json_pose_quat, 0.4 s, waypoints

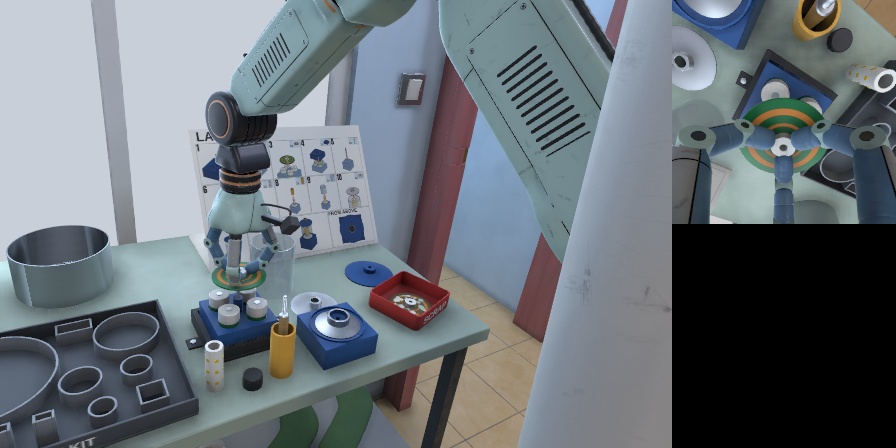R 498 173 117, -1 0 -100, -7 100 0, 17, tips 0 -17 132, 14 8 132, -14 8 132. Camera -107 358 503, 79 -46 -41, -46 -88 10
{"arm": {"position": [0.498, 0.173, 0.117], "rotation": [0.003, 0.037, -0.999, -0.002], "gripper": 0.017, "thumb": [0.000, -0.017, 0.132], "index": [0.014, 0.008, 0.132], "middle": [-0.014, 0.008, 0.132]}}

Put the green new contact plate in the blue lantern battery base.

{"arm": {"position": [0.500, 0.173, 0.114], "gripper": 0.002, "thumb": [0.000, -0.014, 0.130], "index": [0.009, 0.005, 0.129], "middle": [-0.010, 0.005, 0.129]}}
